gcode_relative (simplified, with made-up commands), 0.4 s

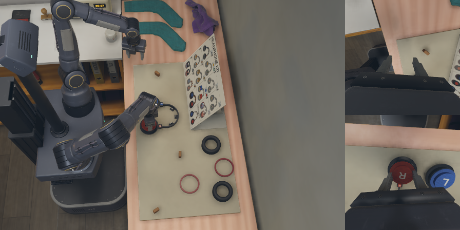R 404 -5 58, -1 0 -100, -14 99 0, 54. L 360 332 143, 0 0 -100, 97 -26 0, 58. Base. Camera 441 -787 1706, 4 44 -90, 100 -8 1

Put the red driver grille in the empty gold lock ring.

T1 G91 G1 X0.1 Y0.1 Z-0.3 A0.0 B-0.2 C0.0 S69.1
